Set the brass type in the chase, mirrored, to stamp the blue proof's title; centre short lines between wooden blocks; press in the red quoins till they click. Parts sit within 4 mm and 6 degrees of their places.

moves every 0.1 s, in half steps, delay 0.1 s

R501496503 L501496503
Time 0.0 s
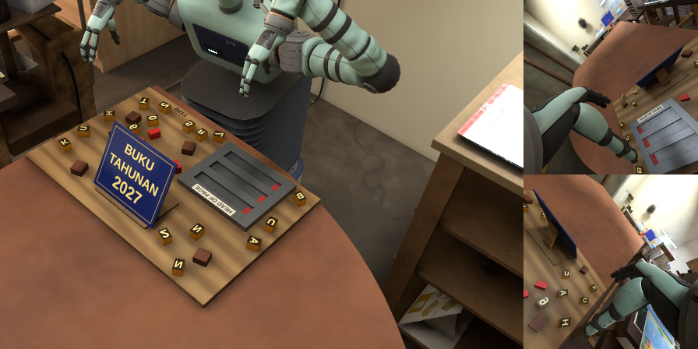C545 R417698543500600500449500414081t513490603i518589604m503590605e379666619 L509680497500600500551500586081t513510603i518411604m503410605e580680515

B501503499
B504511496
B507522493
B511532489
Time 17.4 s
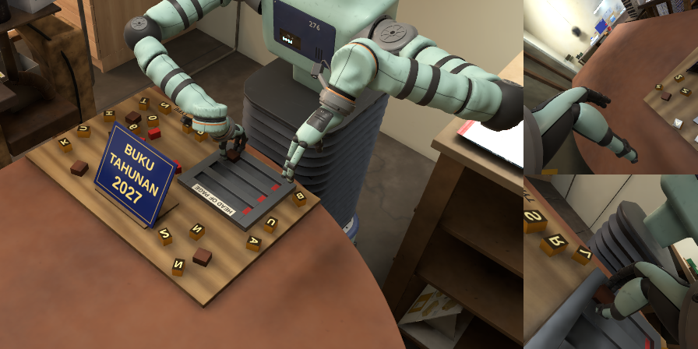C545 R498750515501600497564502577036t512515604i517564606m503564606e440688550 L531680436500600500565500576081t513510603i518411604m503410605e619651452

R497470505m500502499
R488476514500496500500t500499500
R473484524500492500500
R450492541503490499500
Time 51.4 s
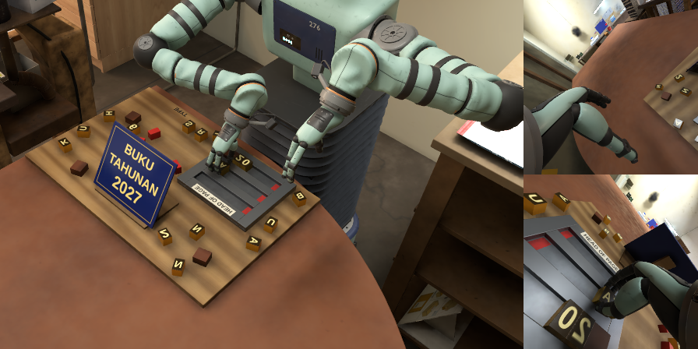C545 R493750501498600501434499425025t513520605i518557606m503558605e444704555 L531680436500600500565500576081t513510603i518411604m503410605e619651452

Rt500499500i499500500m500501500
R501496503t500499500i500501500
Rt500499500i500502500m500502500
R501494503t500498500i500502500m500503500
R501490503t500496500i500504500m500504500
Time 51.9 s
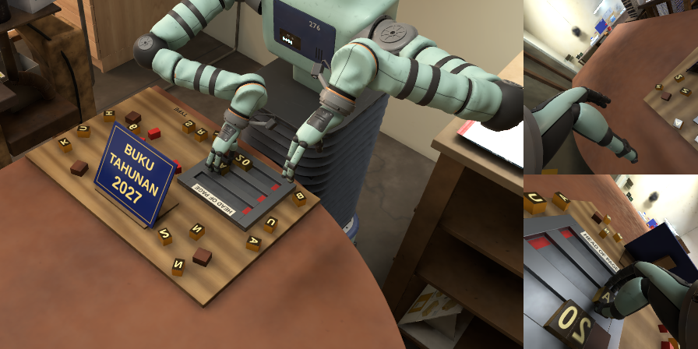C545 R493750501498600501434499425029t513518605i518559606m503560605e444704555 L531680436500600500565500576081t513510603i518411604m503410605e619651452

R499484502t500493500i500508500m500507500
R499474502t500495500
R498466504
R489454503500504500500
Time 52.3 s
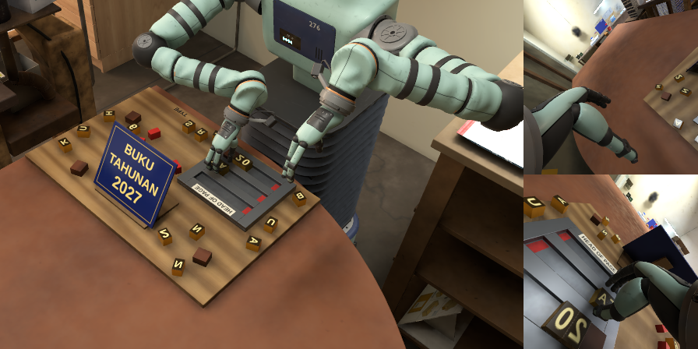C545 R493746501498600501434499425042t513512605i518566606m503566605e443701554 L531680436500600500565500576081t513510603i518411604m503410605e619651452

R474440502502510501500
R454430500501518503500
R439422498503524504500e466404495
R424410497505530503500e463368500
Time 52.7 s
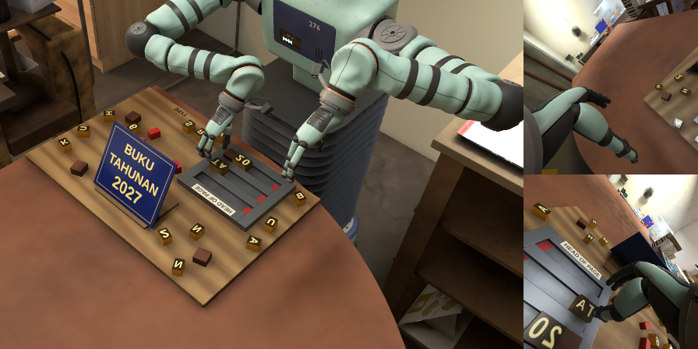C545 R485733501497600501426499432043t513512605i518567606m503567605e438686553 L531680436500600500565500576081t513510603i518411604m503410605e619651452

R415402497505534503500e470360513
R411408499505536503500e479378525
R413424500505536503500e485404531
R411454499505534503500e489446528
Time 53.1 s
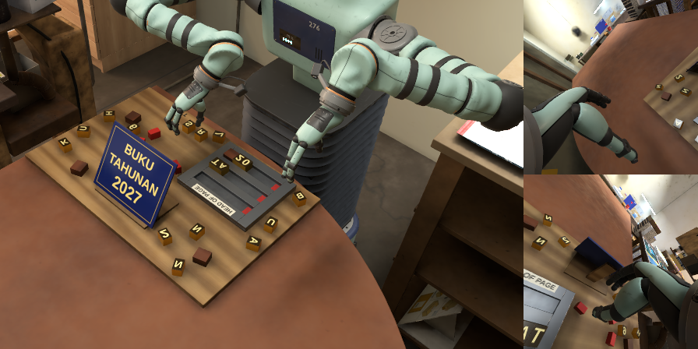C545 R466713500496600506411500454043t513512605i518567606m503567605e432659558 L531680436500600500565500576081t513510603i518411604m503410605e619651452

R411484496504534502500
R411496496504534502500
R410498498505534503500
R411498499505534503500
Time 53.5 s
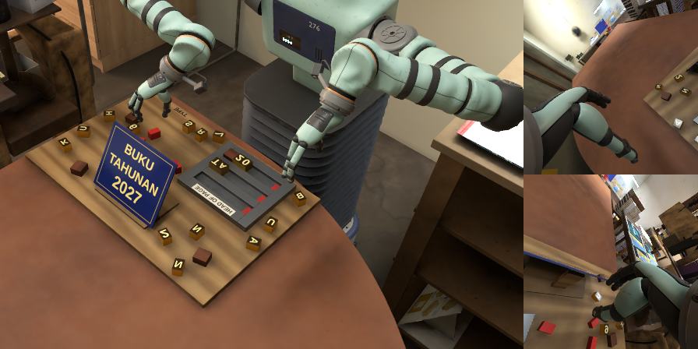C545 R446710499498599511402500478043t513512605i518567606m503567605e430656563 L531680436500600500565500576081t513510603i518411604m503410605e619651452

R411498499504534502500
R411498499504534502500e499514497
R411498499506534501500e503516490
R410500498504534500500
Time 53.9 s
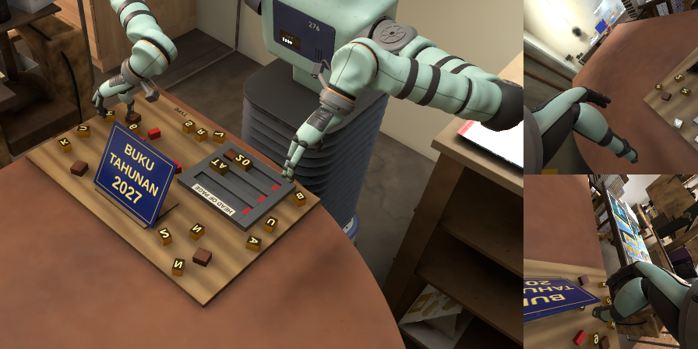C545 R427710498501599515400500505043t513512605i518567606m503567605e430657563 L531680436500600500565500576081t513510603i518411604m503410605e619651452

R414506498504534502500
R425534500504528502500
R438564500504522500500
R456586501502516501500
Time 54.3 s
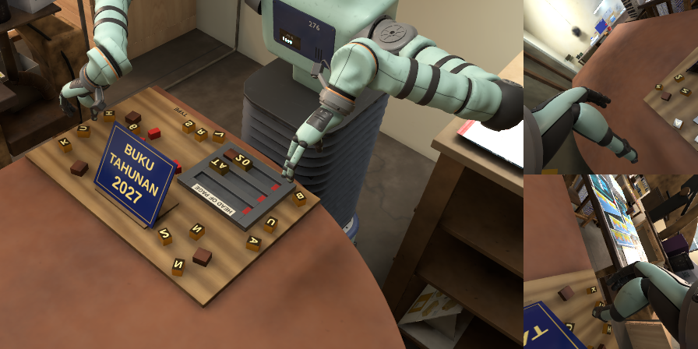C545 R408715498506598518404500529043t513512605i518567606m503567605e432664557 L531680436500600500565500576081t513510603i518411604m503410605e620651452

R474596502499510502500
R488590500499504502500
R499580502e515564485
R504568502
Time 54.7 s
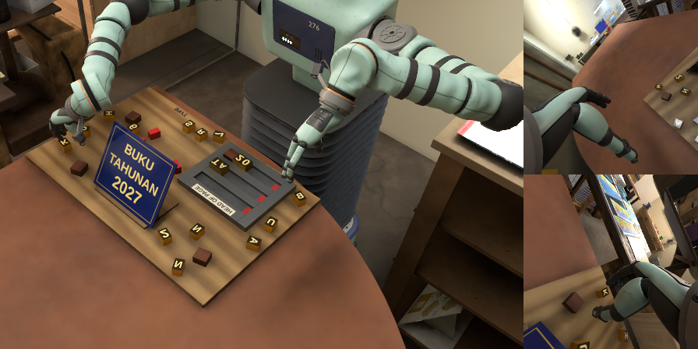C545 R403735497507598518407500536043t513512605i518567606m503567605e435677554 L531680436500600500565500576081t513510603i518411604m503410605e620651452

R504558502
R503546504
R503534504
R503516504
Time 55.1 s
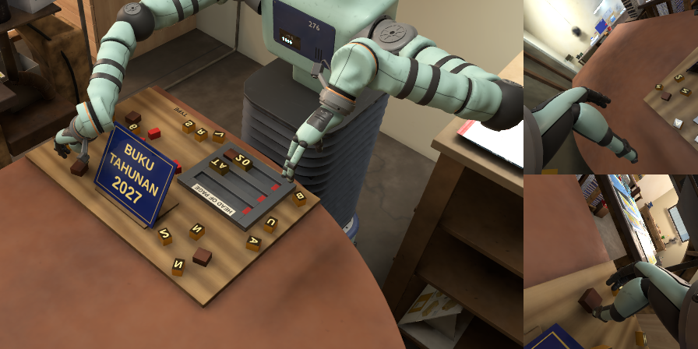C545 R403747497507598518406500535043t513512605i518567606m503567605e437684553 L531680436500600500565500576081t513510603i518411604m503410605e620651452

hold
hold
hold
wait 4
R504512502t500507500i500494500m500495500
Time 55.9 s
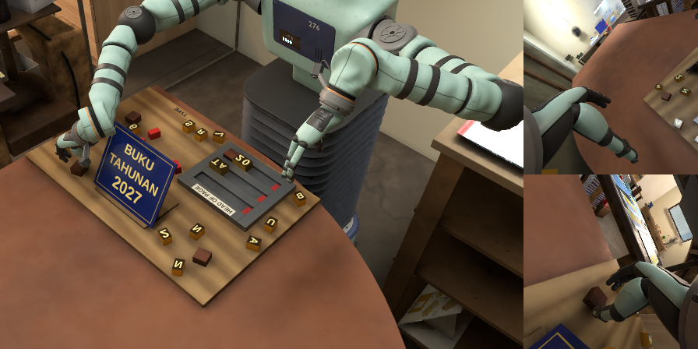C545 R403749497507598518406500535043t513512605i518567606m503567605e437684553 L531680436500600500565500576081t513510603i518411604m503410605e620651452

R505526503500502500500
R503518504i500493500m500495500
R501504503500500500500t500505500i500492499m500495500
Rt499505500i500492499m500495500
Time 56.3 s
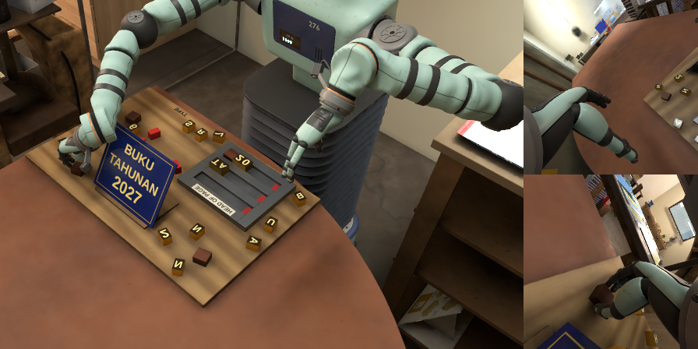C545 R404753497507598518407500536031t513518605i518561606m503562605e439686552 L531680436500600500565500576081t513510603i518411604m503410605e620651452

Ri500492500m500495500
Rt500500499i500499500m500494500
Rt501505499i500497499m500499499
Rt501511498i499494498m500498499
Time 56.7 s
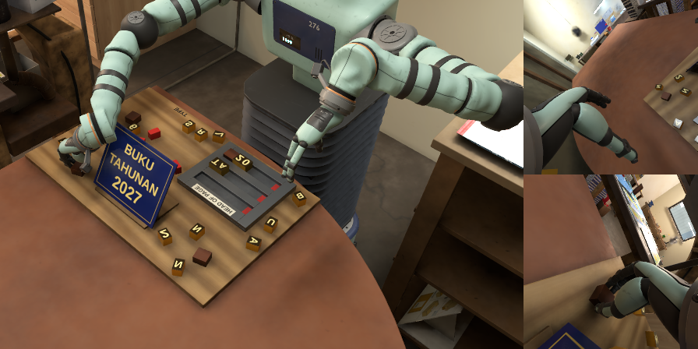C545 R404753497507598518407500536027t512517605i518557606m503558606e439686552 L531680436500600500565500576081t513510603i518411604m503410605e620651452

R503490504t501517496i499491497m501498498
R503470504t501517496i499490497m501496499
R501448503
R501430503
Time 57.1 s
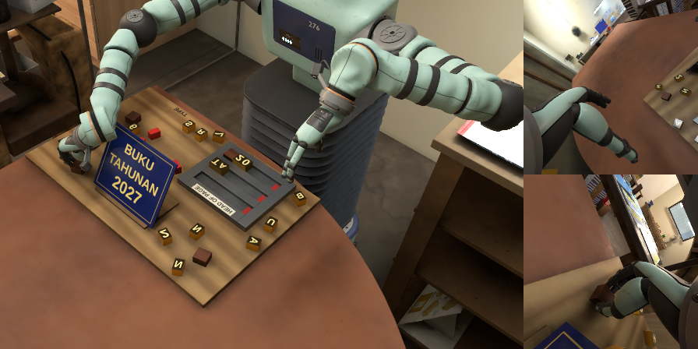C545 R404749497507598518407500536025t513520605i518557606m504559605e437683553 L531680436500600500565500576081t513510603i518411604m503410605e620651452

R501420503m500495498
R501408503
R504400502
R512396502501494498500
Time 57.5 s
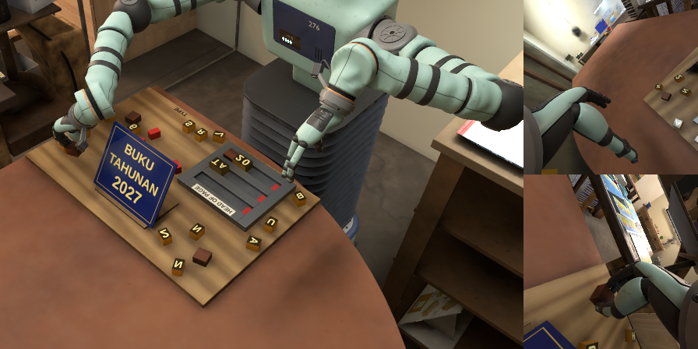C545 R404731497507598518407500536025t513520605i518557605m504558605e434673555 L531680436500600500565500576081t513510603i518411604m503410605e620651452

R527398501501488498500
R546408500501480498500
R563426498499472497500e498436512
R576458499499466497500
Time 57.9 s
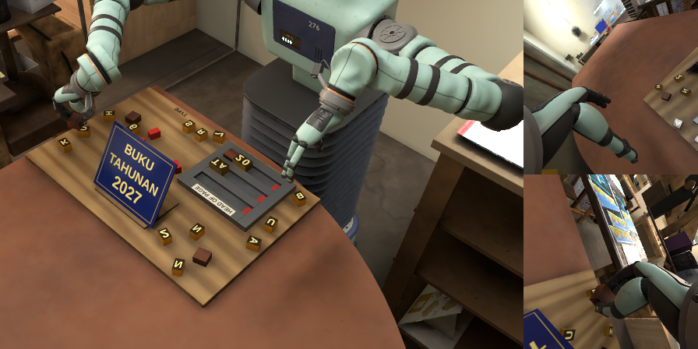C545 R411710497505598518403501524025t513520605i518557605m504558605e432658559 L531680436500600500565500576081t513510603i518411604m503410605e620651452

R586484497500462496500
R589496496500460496500
R589500496500462496500
R591500496501462494500
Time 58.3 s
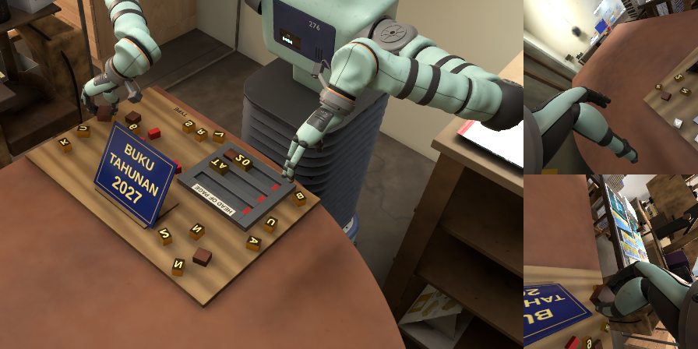C545 R430707496501598519400502495025t513520605i518557605m504558605e431655561 L531680436500600500565500576081t513510603i518411604m503410605e619651452

R591498496501460494500
R591498497500460496500e507514483
R591506497502460496500e507524479
R589538496503460495500
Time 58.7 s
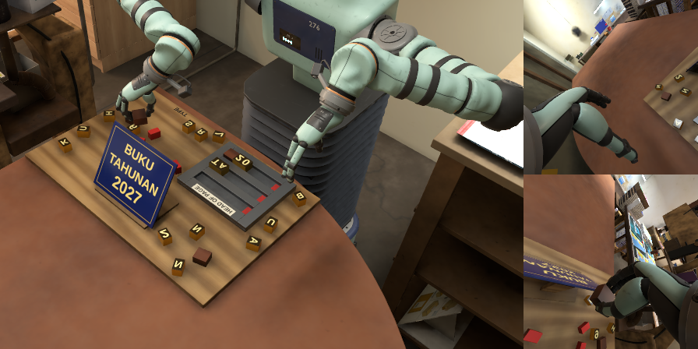C545 R450707495498598520406505466025t513520605i518557605m504558605e433657557 L531680436500600500565500576081t513510603i518411604m503410605e619651452

R589574496503462495500
R589592496502462496500
R586596497500462496500e523596471
R576586499500466496500e525596480
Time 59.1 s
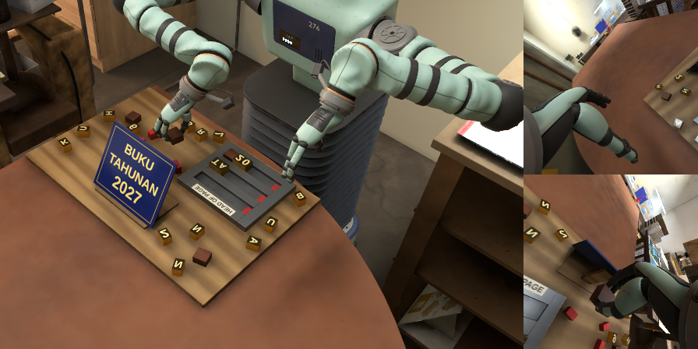C545 R469724493494598521421508439025t513520605i518557605m504558605e437673550 L531680436500600500565500576081t513510603i518411604m503410605e619651452

R562576500502472496500
R543566501501480498500
R527556501498488499500
R512544502
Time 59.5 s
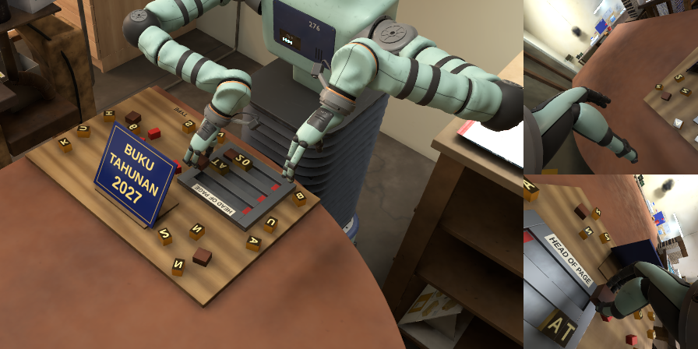C545 R481741493492597521434510426025t513520605i518557605m504558605e442687547 L531680436500600500565500576081t513510603i518411604m503410605e619651452

R503532504
R501516503
hold
hold
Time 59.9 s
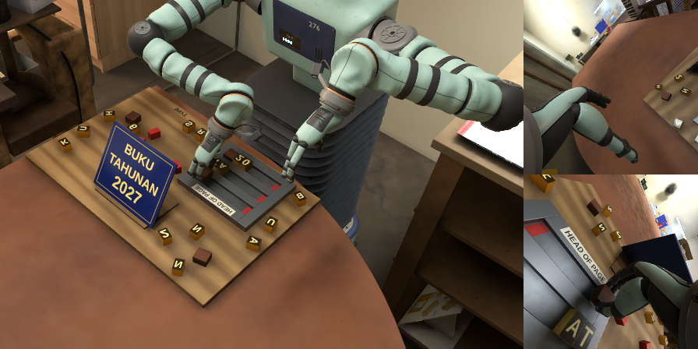C545 R482747493492598520435510425025t513520605i518557605m504558605e443691548 L531680436500600500565500576081t513510603i518411604m503410605e619651452

hold
R498498504501500498500
R495504504501502498500
R495506504499504497500
R496502503
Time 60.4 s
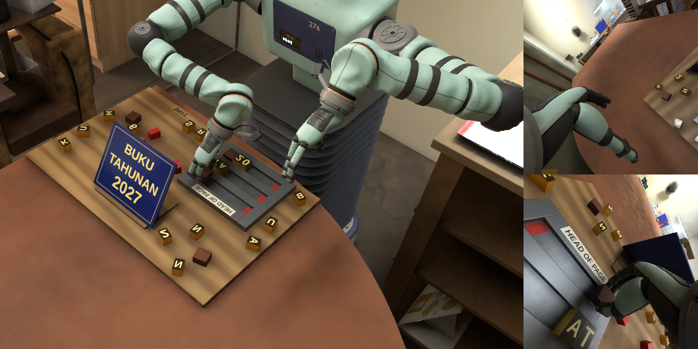C545 R482748493493598521434511426025t513520605i518557605m504558605e443692549 L531680436500600500565500576081t513510603i518411604m503410605e619651452

R496500503497502501500
R500504504494502506500
R502506508491500509500
R502504508489498508500
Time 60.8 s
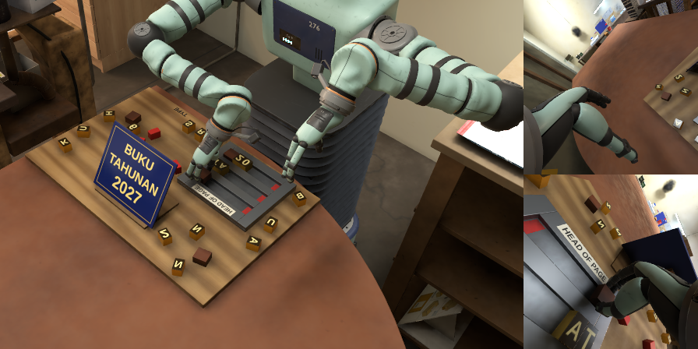C545 R481749493491598518433507426025t513520605i518557605m504558605e443693549 L531680436500600500565500576081t513510603i518411604m503410605e619651452

R501502507492500507500
hold
hold
R501498503t502512497i500491498m500497499
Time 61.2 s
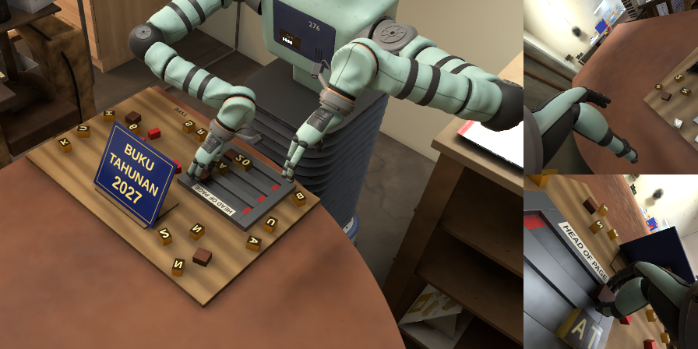C545 R481750494487598513433501426025t513520605i518557605m504558605e443694549 L531680436500600500565500576081t513510603i518411604m503410605e619651452

R501500503t501505499i500497499m500499500
Rt500499500i500501500m500501500
Rt500499500m500501500
R498498504t500498500i500502500m500502500
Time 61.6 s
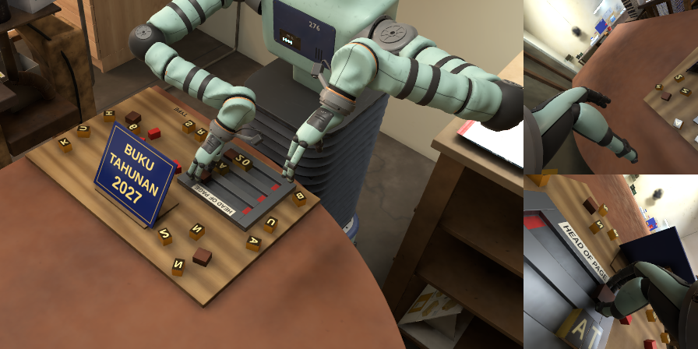C545 R481750494487598513433501426028t513519605i518558605m504559605e443694549 L531680436500600500565500576081t513510603i518411604m503410605e619651452

R498496504t500498500i500503500m500502500
R501490503t500495500i500506500m500505500
R501484503t500493500i500509500m500506500
R499476502t500495500i500506500
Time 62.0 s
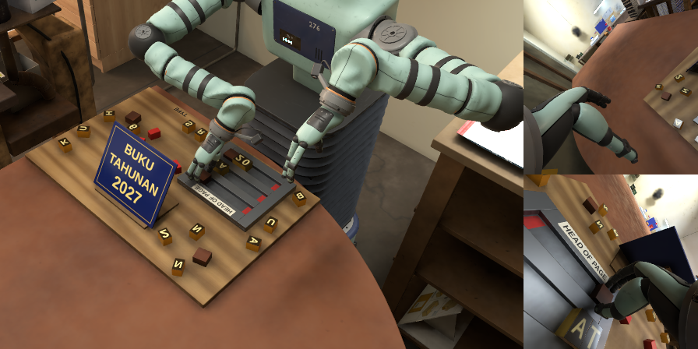C545 R481749494487598513433501426034t513516605i518563605m504563605e443693549 L531680436500600500565500576081t513510603i518411604m503410605e619651452

R498470504
R489474512500504500500
R473482524498508499500
R455490539496514498500
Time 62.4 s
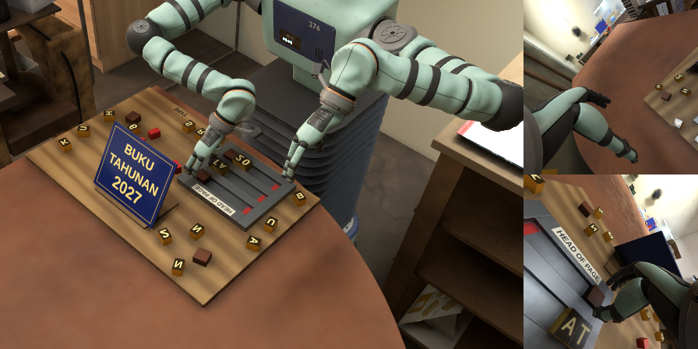C545 R479744495488598513431501427042t513512605i518567605m503567605e440689551 L531680436500600500565500576081t513510603i518411604m503410605e619651452

R439494553496518498500
R424496563496522495500
R416496570496526495500
R414496574495526497500
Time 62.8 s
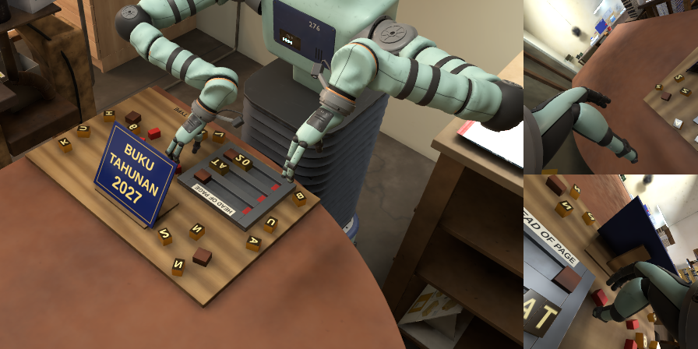C545 R465744507493599511421501438042t513512605i518567605m503567605e430686568 L531680436500600500565500576081t513510603i518411604m503410605e619651452

R414498574495526497500
R414498574495526497500
R411498574496526500500
R411498574496528500500
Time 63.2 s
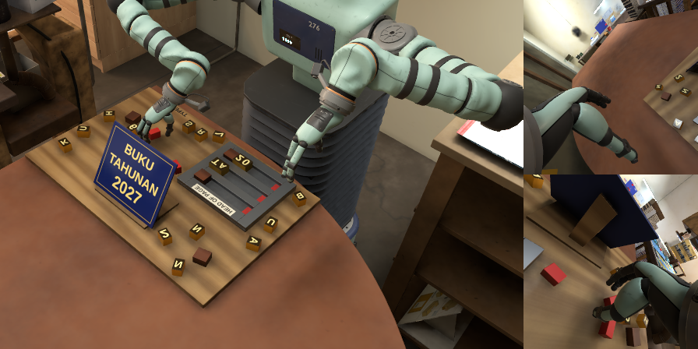C545 R445744523497600508411501455042t513512605i518567605m503567605e423681591 L531680436500600500565500576081t513510603i518411604m503410605e619651452

R414498574494528499500
R414498574494526499500
R415498572494524499500
R427500562496522500500
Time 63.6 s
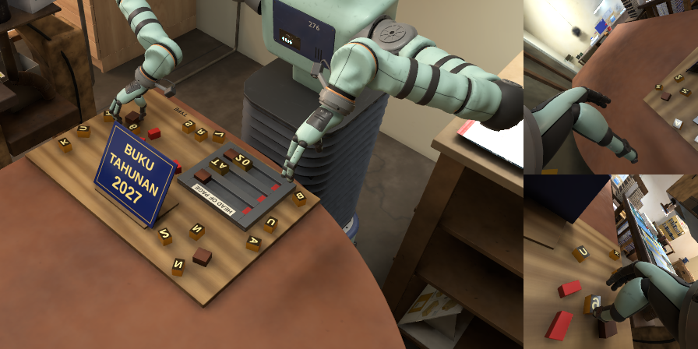C545 R423744541500600502403500477042t513512605i518567605m503567605e424673612 L531680436500600500565500576081t513510603i518411604m503410605e619651452

R443506551497518501500
R457516536497514501500
R474524522497508501500
R489516512
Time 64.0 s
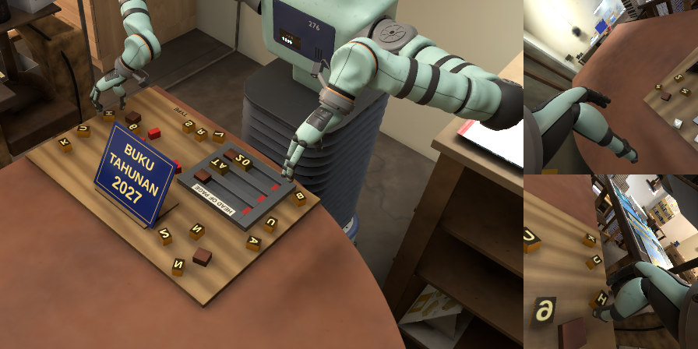C545 R414747549500600500401500487042t513512605i518567605m503567605e426671619 L531680436500600500565500576081t513510603i518411604m503410605e619651452

hold
hold
hold
hold
hold
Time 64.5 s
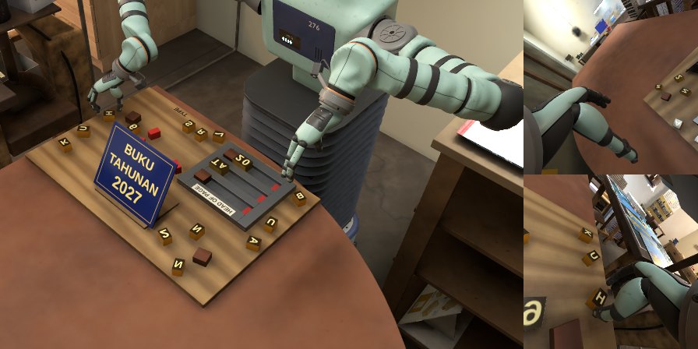C545 R413748549500600500401500487042t513512605i518567605m503567605e426671619 L531680436500600500565500576081t513510603i518411604m503410605e619651452

R501498498500502500500
hold
R503496499500500500500
R502496501
hold
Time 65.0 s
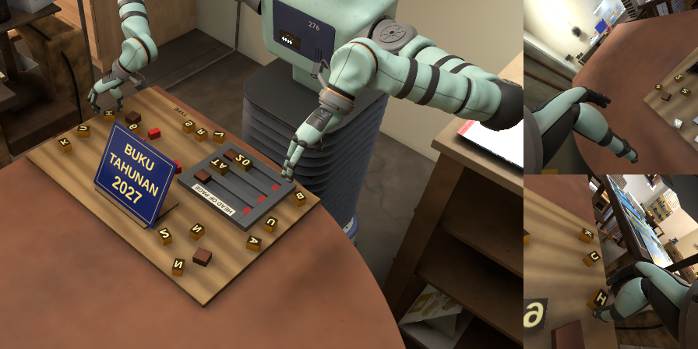C545 R413748549500600500401500488042t513512605i518567605m503567605e426672619 L531680436500600500565500576081t513510603i518411604m503410605e619651452

R502500501t500505500i500497500m500497500
R502512501t500507500i500495500m500495500
R502522501i500495500m500495500
R502516501t500505500i500495500m500495500
Rt500505500i500495500m500495500
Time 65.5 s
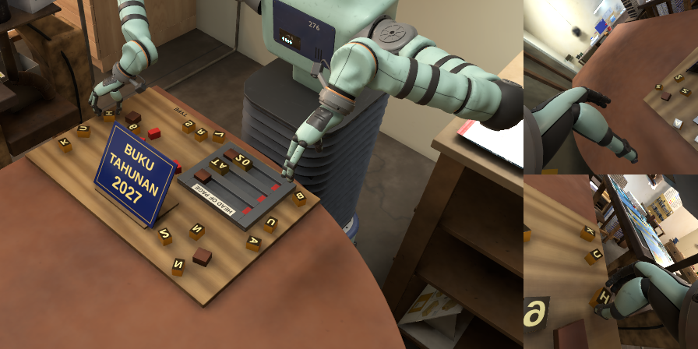C545 R413752549500600500401500488032t513518605i518563605m504562605e426674618 L531680436500600500565500576081t513510603i518411604m503410605e619651452

Ri500495500m500495500
Rt500499500i500494500m500497500
Rt500504499i500498499m500499499
Rt501510498i500495499m500498499
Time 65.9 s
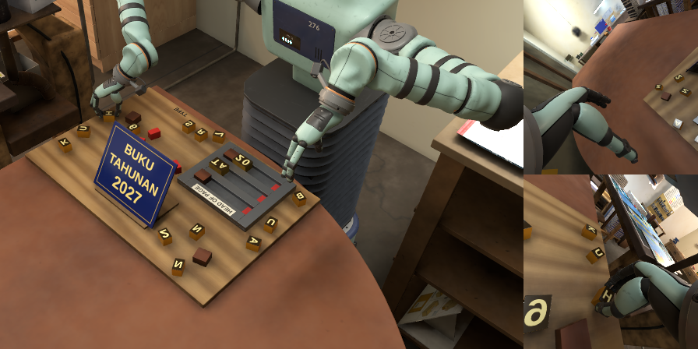C545 R413752549500600500401500488028t513518605i518558606m504559606e426674618 L531680436500600500565500576081t513510603i518411604m503410605e619651452

Rt501516496i500494498m500497499
R502490501t501516496i500492498m500496499
R502470501i499491498m500495499
R503450499m500494498
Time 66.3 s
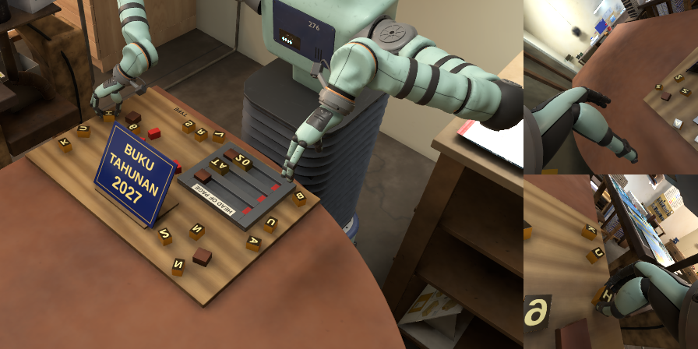C545 R413751549500600500401500488025t513521604i518559605m503559605e426673619 L531680436500600500565500576081t513510603i518411604m503410605e619651452

R513444493500496500500
R529452484500492500500
R550472471501488498500
R568488460500484496500e489516462
